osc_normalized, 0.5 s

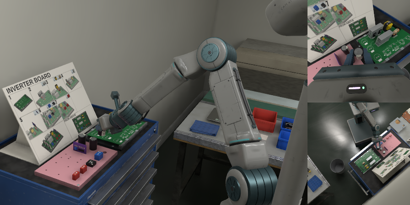R 698 -17 90, 79 -14 -60, -17 -99 0, 28. Camera -254 813 723, 60 -71 -38, -73 -67 9

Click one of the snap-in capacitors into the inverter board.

[0.365, -0.177, -0.007, 0.008, 0.033, 0.497, 0.98]
